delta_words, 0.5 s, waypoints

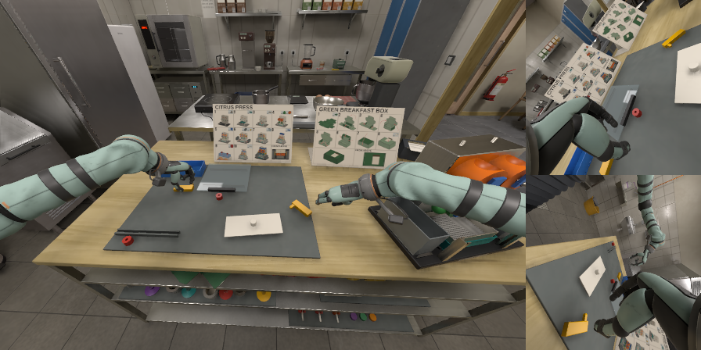R 186 391 350, -14 88 46, -99 -14 -3, 24, tips 13 13 105, 13 63 105, 6 37 62. L -256 392 432, -3 100 4, -50 2 -87, 17, tips 13 -19 104, 13 -59 105, 5 -36 61. Base. Camera 550, 0 63 78, 100 0 0

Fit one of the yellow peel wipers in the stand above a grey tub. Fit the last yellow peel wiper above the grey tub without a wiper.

R left 13 down 36 away 61 tipaway 19 ccw 28 open 1t500500500i500502500m500500500 L left 82 down 44 away 118 tipnear 2 ccw 26 tipright 2 open 8t500505500i500494500m500500502 B500500500
